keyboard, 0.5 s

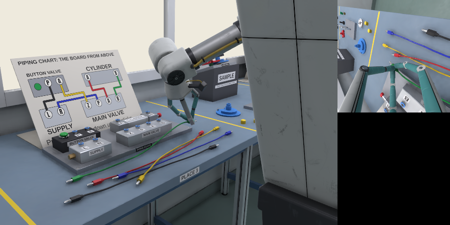R 76 327 1001, 30 80 53, -70 56 -44, 0, tips 0 -2 194, 9 2 198, -9 2 198. Base. Camera 1187, 0 29 96, 100 -1 0

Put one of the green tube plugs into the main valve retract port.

> a12 r15 e13 j17 z18
